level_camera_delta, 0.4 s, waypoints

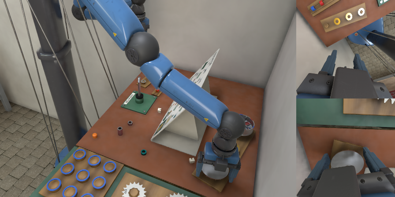R 225 667 452, 0 100 0, -98 0 20, 94. L -40 529 1146, 1 100 0, -90 1 -44, 49. Base. Camera 704, 1 62 79, 100 -1 0

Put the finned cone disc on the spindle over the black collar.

R503499515 L500500500 B500500500
